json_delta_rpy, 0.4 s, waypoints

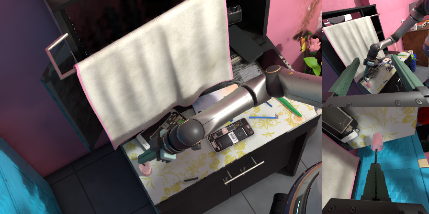R 583 -82 109, 63 20 -75, -31 95 0, 1. L 403 156 350, 5 -100 -7, -97 -3 -24, 80. Camera 221 357 1518, 23 -39 -89, -95 -29 -12

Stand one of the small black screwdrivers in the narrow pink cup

{"right": {"position": {"x": -0.5, "y": 1.0, "z": -31.9}, "grip": 0.00}}
